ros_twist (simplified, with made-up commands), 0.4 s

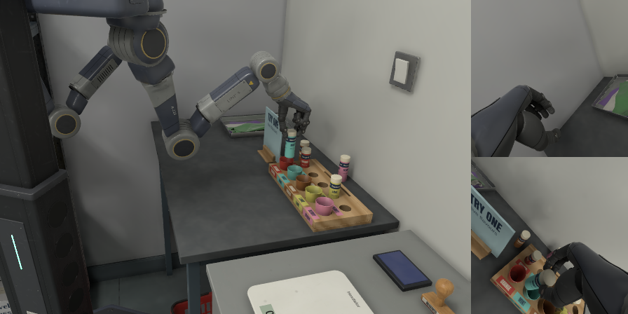R 356 -542 1030, -4 -4 -100, 68 -73 0, 24, tips 15 27 124, 24 66 125, 6 65 125, -10 42 56, -22 41 51. L 567 -43 1111, 41 -21 -89, -91 -3 -41, 28, tips 15 -25 125, 21 -68 126, 4 -68 125, -12 -69 121, -27 -71 109. Base. Camera -696 -636 1451, 87 22 -44, 26 -97 3

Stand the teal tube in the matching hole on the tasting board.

right_twist: {linear: {x: 0.013, y: -0.133, z: -0.018}, angular: {x: 0.00, y: 0.00, z: 0.00}}
right_gripper: {position: 0.009}
right_thumb: {thumb_x: 0.000, thumb_y: 0.000, thumb_z: 0.000}
right_index: {index_x: 0.000, index_y: 0.000, index_z: 0.000}
right_middle: {middle_x: 0.000, middle_y: 0.000, middle_z: 0.000}
right_ring: {ring_x: 0.000, ring_y: 0.000, ring_z: 0.000}
right_little: {little_x: 0.000, little_y: 0.000, little_z: 0.000}
left_twist: {linear: {x: 0.000, y: 0.000, z: 0.000}, angular: {x: 0.00, y: 0.00, z: 0.00}}
left_gripper: {position: 0.028}
left_thumb: {thumb_x: 0.000, thumb_y: 0.000, thumb_z: 0.000}
left_index: {index_x: 0.000, index_y: 0.000, index_z: 0.000}
left_middle: {middle_x: 0.000, middle_y: 0.000, middle_z: 0.000}
left_ring: {ring_x: 0.000, ring_y: 0.000, ring_z: 0.000}
left_little: {little_x: 0.000, little_y: 0.000, little_z: 0.000}
cmd_vel: {linear: {x: 0.000, y: 0.000}, angular: {z: 0.000}}
